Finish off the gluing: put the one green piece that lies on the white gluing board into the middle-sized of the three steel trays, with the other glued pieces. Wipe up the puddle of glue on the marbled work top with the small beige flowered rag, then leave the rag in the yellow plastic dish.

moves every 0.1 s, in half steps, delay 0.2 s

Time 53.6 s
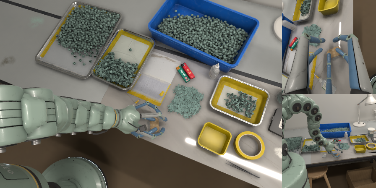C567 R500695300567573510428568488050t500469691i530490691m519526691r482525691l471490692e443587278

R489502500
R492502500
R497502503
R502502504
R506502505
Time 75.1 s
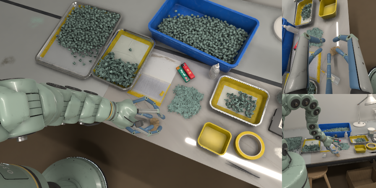C567 R499685300565576505425565494051t500469691i531490692m519526691r481526691l469490692e442576278

R516536501500490506500l501500500
R511532500500492506500
R507528501
R510524501t500502500i498501500m498498500r502498500l502501500
R504516501t500503500i495502499m497495499r503496499l506502499
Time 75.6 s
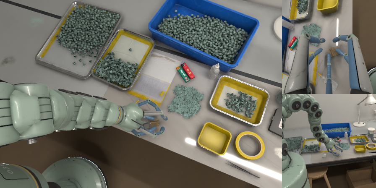C567 R502694301561579509422561488051t500469691i530490691m519526691r481526691l471490692e445582278

R497508500500500503500t500511497i485505495m490487495r509487495l516505495
R497504500500500506500t500503500i497501500m498498500r502498500l503501500
R500504500499500507500t500503500i496501500m497496500r503496500l504501500
R499504499t500510497i487504496m492489496r508489496l513504496
R497504500499500504500t500502501i499500501m499499501r500499501l501500501
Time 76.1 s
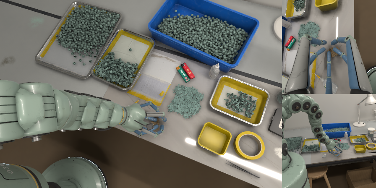C567 R502696301558581509420558488031t500476690i520493690m512517690r488517690l481494690e446583279

R497504500500500506500t500500502i503499503m502503503r498503503
R500504500500500506500t500500501i500500501m499499501r500499501l501500501
R499504499500500506500t500513495i482506493m489484493r511485493l519506493
R497504500500500506500t500503501i498501501m499499501r500499502l502501501
R500500500499500504500t500499502i504499503r498503503
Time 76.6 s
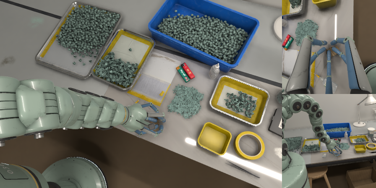C567 R501698300554584508417555488013t500484689i511496688m506509688r493509688l490497688e447582280

R500500500499500504500t500498503i505498504m504506503r496506503l494498504
R500502500500500506500t500501500i499500500m500499500r500499500l501500500
R497504500499500507500t500509497i488504496m493490496r507490496l513504495
Rt500503500i499500500m499499501r501499501l501500500
R500504500499500504500t500507498i491503497m495493497r505493497l509503497
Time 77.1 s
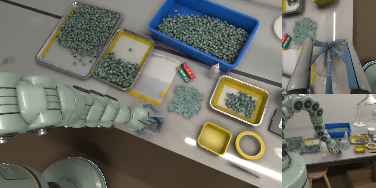C567 R500698300550587507414550487009t500489690i507498689m506509690r494508689l493498689e448581282

R500502500t500498502i504499503m501501502r499501502l495499503
Rt500505498i493502498m495493497r505493497l507502498
Rt500498501i504499502m501502502r499502502l495498502
Rt500501500i500500501m500500501r500500501l500500501
Rt500503501i498501501m498498501r501498501l502501501
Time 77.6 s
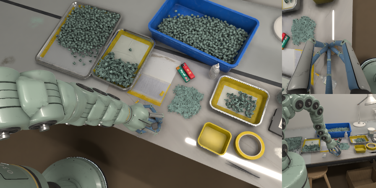C567 R500698300548587507414549487008t500490690i507498690m506508690r494508690l493498690e449580282

hold
Rt500505500i495502500m497496500r502497500l505502500
Rt500506500i494502500r503496500l506502500
Rt500507499i494502499m499499500l506502499
Rt500508499i492503499r504495500l508503499
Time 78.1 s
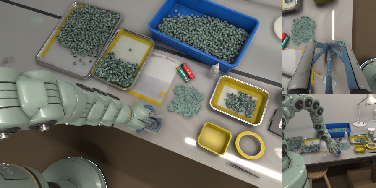C567 R500698300548587507414549487007t500491693i507498693m506508692r494508692l493498693e449580282

Rt500510498r501498499
Rt500508497i492503497m496495498r504495498l508503497
Rt500518492i479507489m488484492r512484492l521507489
Rt500528486i466511480m480473484r520473484l534511480
Rt500535481i458514473m475465476r525465476l542514473
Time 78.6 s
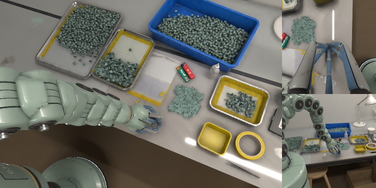C567 R500698300548587507414549487005t500493694i504499693m506508692r495507692l495498694e449580282

hold
hold
hold
hold
hold
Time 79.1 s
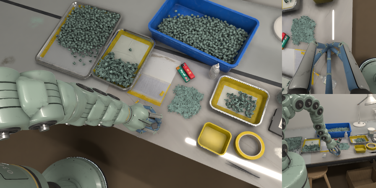C567 R500698300548587507414549487002t500493693i503499693m504506691r496506691l497499693e449580282

hold
hold
hold
hold
hold
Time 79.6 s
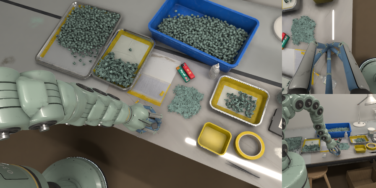C567 R500698300548587507414549487002t500493693i503499693m504506691r496506691l497499693e449580282

hold
hold
hold
hold
hold
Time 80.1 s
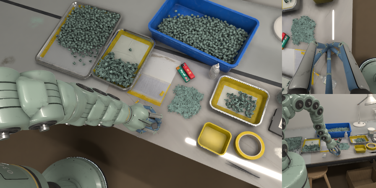C567 R500698300548587507414549487002t500493693i503499693m504506691r496506691l497499693e449580282

hold
hold
hold
hold
hold
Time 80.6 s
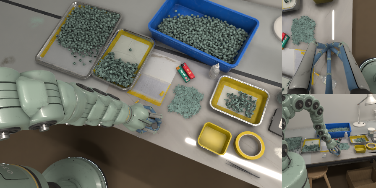C567 R500698300548587507414549487002t500493693i503499693m504506691r496506691l497499693e449580282

hold
hold
hold
hold
hold
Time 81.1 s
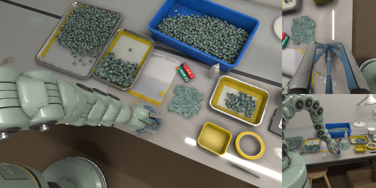C567 R500698300548587507414549487002t500493693i503499693m504506691r496506691l497499693e449580282

R503496500
R503490500
R501484499
R501480499501500496500
R499468499501504490500
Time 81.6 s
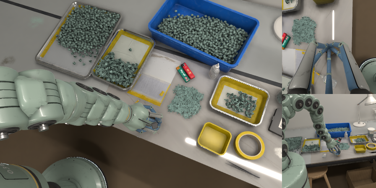C567 R500696300548587507414549487001t500493693i503499693m504506691r496506691l497499693e449578282

R496456502501506487500
R494452503501506487500
R499458501501506487500
R500476500e493486504
hold
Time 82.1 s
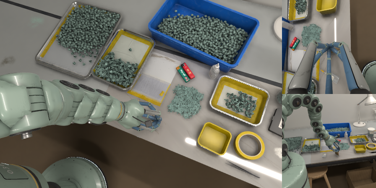C567 R501684300558581506420559491002t500493693i503499693m504506692r495506692l497499693e445572278

hold
hold
hold
hold
hold
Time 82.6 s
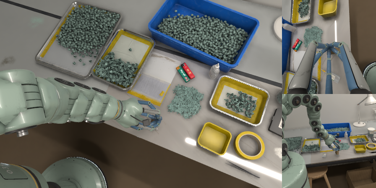C567 R501684300558581506419559492002t500493693i503499693m504506692r495506692l497499693e445571279

hold
hold
hold
hold
hold
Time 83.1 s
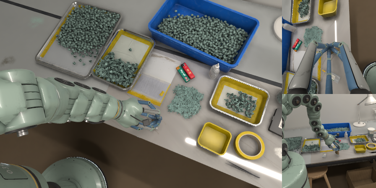C567 R501684300558581506419559492002t500493693i503499693m504506692r495506692l497499693e445571279

hold
hold
hold
hold
hold
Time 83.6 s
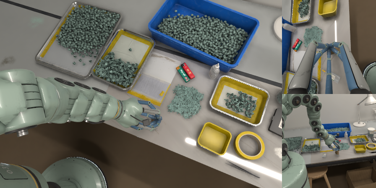C567 R501684300558581506419559492002t500493693i503499693m504506692r495506692l497499693e445571279

hold
hold
hold
hold
hold
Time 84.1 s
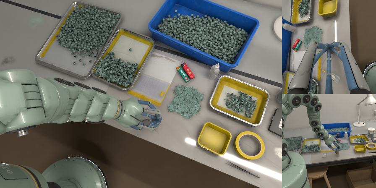C567 R501684300558581506419559492002t500493693i503499693m504506692r495506692l497499693e445571279

hold
hold
hold
hold
hold
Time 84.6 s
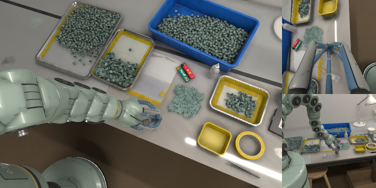C567 R501684300558581506419559492002t500493693i503499693m504506692r495506692l497499693e445571279

hold
hold
hold
hold
hold
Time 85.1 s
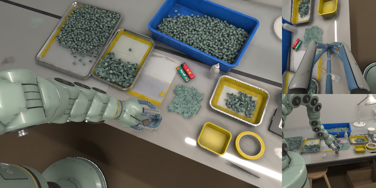C567 R501684300558581506419559492002t500493693i503499693m504506692r495506692l497499693e445571279

hold
hold
hold
hold
hold
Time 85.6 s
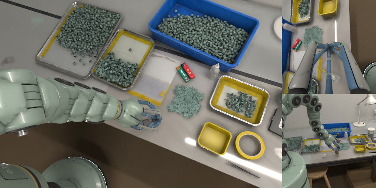C567 R501684300558581506419559492002t500493693i503499693m504506692r495506692l497499693e445571279

hold
hold
hold
hold
hold
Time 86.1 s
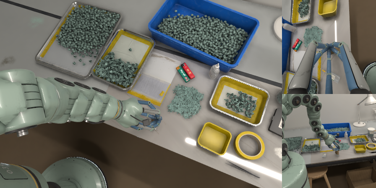C567 R501684300558581506419559492002t500493693i503499693m504506692r495506692l497499693e445571279

hold
hold
hold
hold
hold
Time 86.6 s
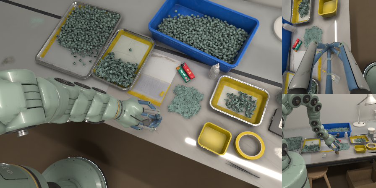C567 R501684300558581506419559492002t500493693i503499693m504506692r495506692l497499693e445571279

hold
hold
hold
hold
hold
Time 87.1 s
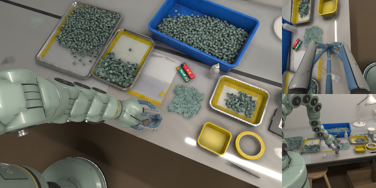C567 R501684300558581506419559492002t500493693i503499693m504506692r495506692l497499693e445571279

hold
hold
hold
hold
hold
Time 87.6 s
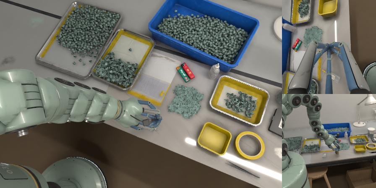C567 R501684300558581506419559492002t500493693i503499693m504506692r495506692l497499693e445571279

hold
hold
hold
hold
hold
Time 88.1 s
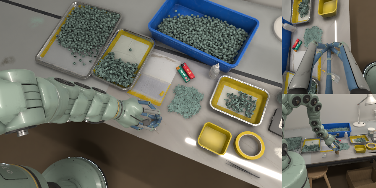C567 R501684300558581506419559492002t500493693i503499693m504506692r495506692l497499693e445571279

hold
hold
hold
hold
hold
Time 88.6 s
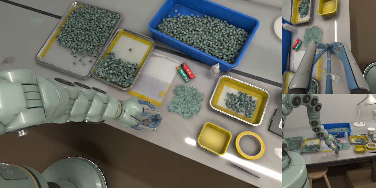C567 R501684300558581506419559492002t500493693i503499693m504506692r495506692l497499693e445571279

hold
hold
hold
hold
hold
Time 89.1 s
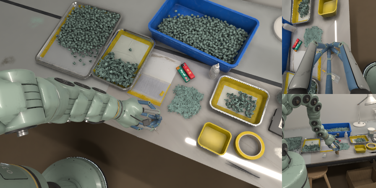C567 R501684300558581506419559492002t500493693i503499693m504506692r495506692l497499693e445571279

hold
hold
hold
hold
hold
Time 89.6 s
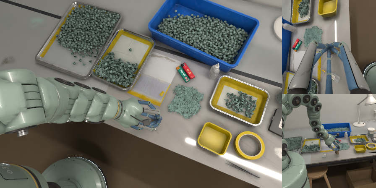C567 R501684300558581506419559492002t500493693i503499693m504506692r495506692l497499693e445571279

hold
hold
hold
hold
hold
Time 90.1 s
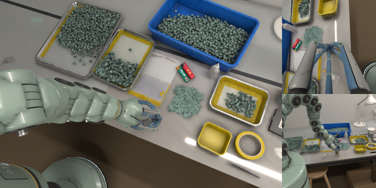C567 R501684300558581506419559492002t500493693i503499693m504506692r495506692l497499693e445571279

hold
hold
hold
hold
hold
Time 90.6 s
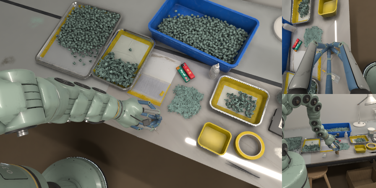C567 R501684300558581506419559492002t500493693i503499693m504506692r495506692l497499693e445571279

hold
R518484495500502500500
R539470488500504503500
R564462478500506506500
R583460471499506504500
